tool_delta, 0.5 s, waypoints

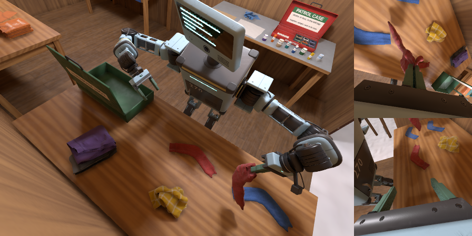R -66 692 656, 63 64 -44, -59 3 -81, 90. L 386 628 220, -39 91 10, -90 -41 16, 4. Base. Camera 941, 9 81 58, 99 -11 0

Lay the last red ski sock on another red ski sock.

R500500500 L346553544499499501496
